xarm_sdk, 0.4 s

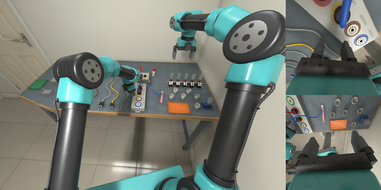R 638 -391 1158, 0 0 -100, -17 -98 0, 94. L 666 -57 885, 4 -10 -99, -96 -30 0, 48. Camera 48 -17 1502, 67 -14 -72, -21 -98 0
right.set_servo_cartesian([637.6, -391.3, 1158.3, -180.0, 0.0, -10.0])
right.set_gripper_position(850)
left.set_servo_cartesian([665.6, -57.4, 885.5, -179.7, -6.0, -72.8])
left.set_gripper_position(430)

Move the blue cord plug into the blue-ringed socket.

left.set_servo_cartesian([639.6, -79.1, 880.4, -179.6, -10.7, -44.1])
